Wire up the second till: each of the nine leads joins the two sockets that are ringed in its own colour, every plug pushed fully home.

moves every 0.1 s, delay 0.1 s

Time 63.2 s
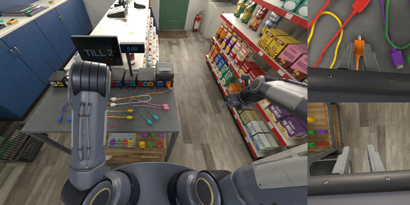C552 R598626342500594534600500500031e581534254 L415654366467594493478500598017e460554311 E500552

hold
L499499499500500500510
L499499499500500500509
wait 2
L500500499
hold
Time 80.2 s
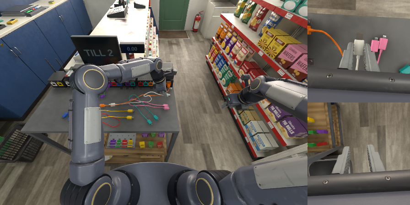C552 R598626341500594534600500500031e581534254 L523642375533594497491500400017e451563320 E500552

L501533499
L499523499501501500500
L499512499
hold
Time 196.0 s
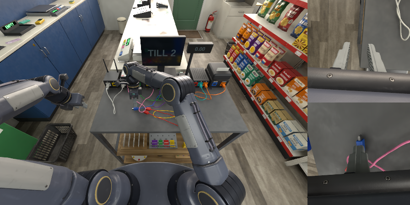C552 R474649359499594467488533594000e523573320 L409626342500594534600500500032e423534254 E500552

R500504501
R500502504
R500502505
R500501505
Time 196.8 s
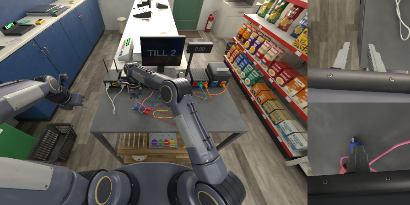C552 R474652362499594467488533594000e522577321 L409626342500594534600500500032e423534254 E500552

R500499504
R500498503
R500495502
R501491502501500501511
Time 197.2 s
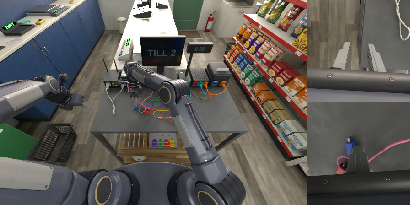C552 R474652364499594467488533594000e521579322 L409626342500594534600500500032e423534254 E500552

R501488499506501506500
R502486497511503512521
R503485495513503515500
R503485495512502515532
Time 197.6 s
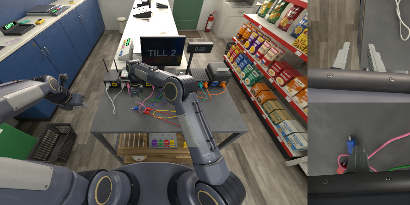C552 R474648364493596473487526596000e527570319 L409626342500594534600500500032e423534254 E500552

R502485495512501515500
R502485496512501515500
R502490497508501509500
R501496498
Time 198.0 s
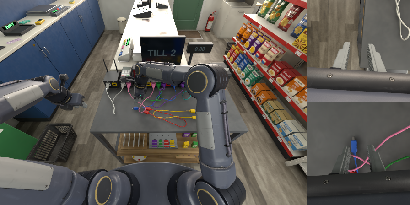C552 R474642362468595493487503599032e541556313 L409626342500594534600500500032e423534254 E500552

hold
hold
R501504497507501496468
R501508494514501491500
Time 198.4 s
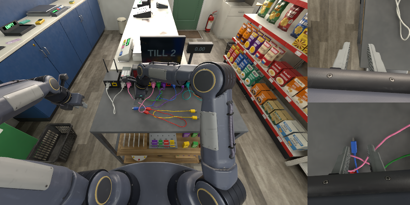C552 R474641362466594496487500599032e543554312 L409626342500594534600500500032e423534254 E500552

R500510491516502489500
R500510492517503488500
R501510493517504488500
R501509494515505489500
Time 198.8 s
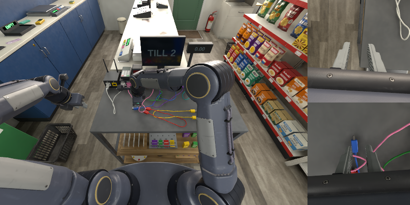C552 R474645360481597517489480597017e534548302 L409626342500594534600500500032e423534254 E500552

R500510497510503493500
R500509501504501498500
R502509502
R502507501
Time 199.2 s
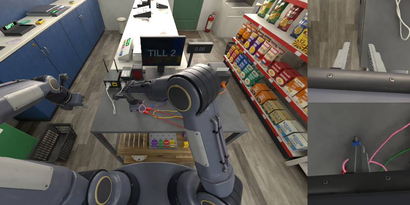C552 R474649359491594532490467594000e524547296 L409626343500594534600500500032e423534255 E500552

R501504498
R501502495
R501502493
R501502492
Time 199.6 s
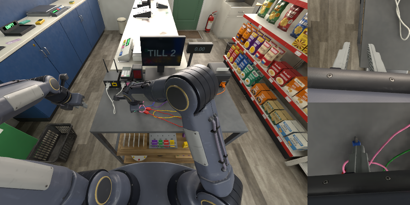C552 R474651359491594532490467594000e523548296 L409626343500594534600500500032e423534255 E500552

R501502492
R501502492
R501502492
R501503493
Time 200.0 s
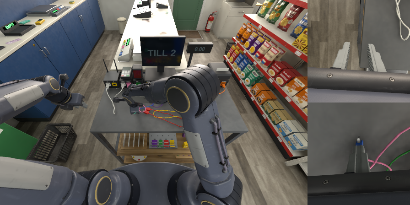C552 R474651356491594532490467594000e523547294 L409626343500594534600500500032e423534255 E500552

R501503494
R501502495
R501499495
R501494496498500501511
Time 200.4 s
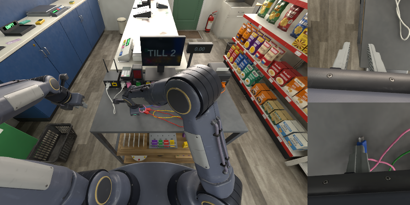C552 R475651354492594532490467594000e523546293 L409626343500594534600500500032e423534255 E500552

R501489498493498505500
R501486501487497509521
R502485504484497511500
R501485504484498512532
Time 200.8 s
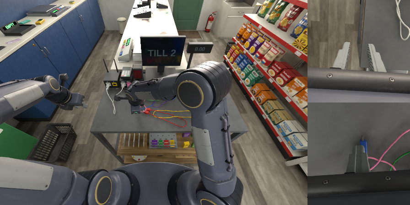C552 R475649353487596525490473596000e531546298 L409626343500594534600500500032e423534255 E500552

R501485503484498512500
R501485503485499512500
R501491501490499508500
hold
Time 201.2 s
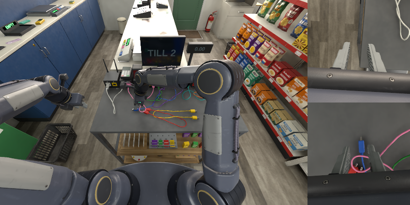C552 R475642355468595500490497599032e544550307 L409626342500594534600500500032e423534254 E500552

R500499499
hold
R501500499500500499488
R501502498496500495500
